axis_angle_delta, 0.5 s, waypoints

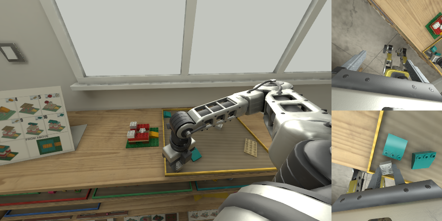R 287 -216 32, 1 0 -100, 4 -100 0, 31. L 338 221 397, 0 0 -100, 0 -100 0, 110. Base. Head -33 35. Camera 114 -48 455, 69 -45 -57, -54 -84 0

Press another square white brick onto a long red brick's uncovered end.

right position: 1.7 0.1 3.6; rotation: -0.60 0.68 -0.43 0.5; gripper: 0.1
left position: 0.1 -0.1 0.0
base: 0.0 0.0 0.0
head: 0.5 0.1
